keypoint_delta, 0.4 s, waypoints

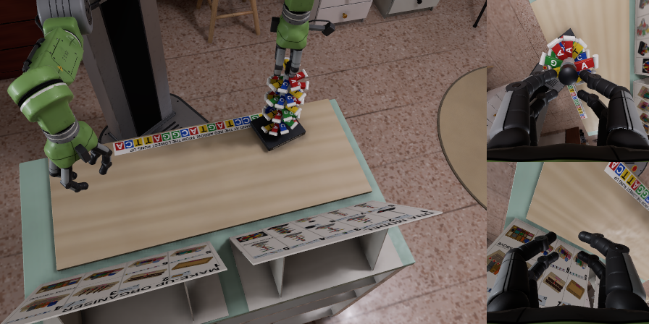R -283 801 422, 4 100 -3, 66 0 75, 33, tips 19 -24 146, 18 24 147, -18 24 147, -18 -24 146. L 148 768 718, 0 100 0, -9 0 -100, 34, tips 18 25 147, 18 -25 146, -18 -24 146, -18 24 146. Base. Camera 1063, 5 87 50, 100 -6 0

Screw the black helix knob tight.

R500500500497500497503500504t500500500i500500500m500500500r500500500 L506500485541500520458500479t500500500i500500500m500500500r500500500 B500500500
